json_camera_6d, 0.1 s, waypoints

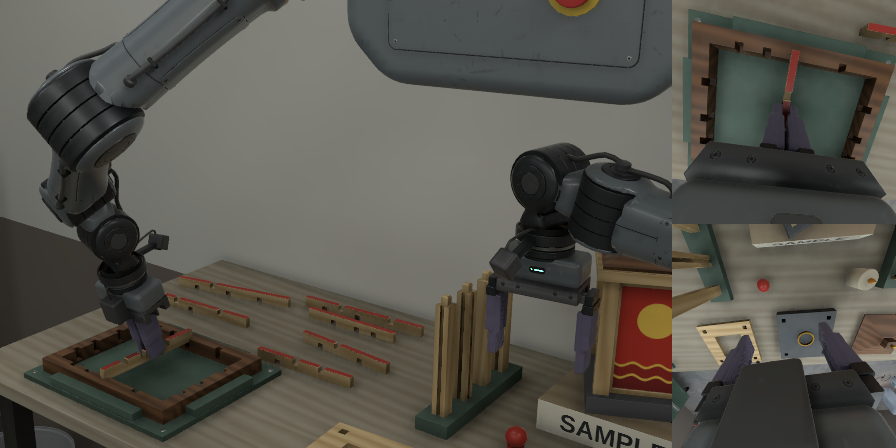R 237 147 1100, 0 95 31, 86 16 -48, 94. L -277 183 1411, 18 83 53, 80 19 -57, 8. Base. Camera 660, 0 -95 -31
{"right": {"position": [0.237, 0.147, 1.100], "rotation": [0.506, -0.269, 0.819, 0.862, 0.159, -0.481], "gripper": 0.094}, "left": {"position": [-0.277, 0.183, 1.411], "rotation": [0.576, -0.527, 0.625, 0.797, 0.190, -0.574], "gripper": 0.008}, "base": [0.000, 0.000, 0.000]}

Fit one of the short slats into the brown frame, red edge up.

{"right": {"position": [0.237, 0.146, 1.099], "rotation": [0.506, -0.269, 0.819, 0.862, 0.159, -0.481], "gripper": 0.094}, "left": {"position": [-0.277, 0.191, 1.413], "rotation": [0.563, -0.531, 0.633, 0.806, 0.184, -0.562], "gripper": 0.000}, "base": [0.000, 0.000, 0.000]}
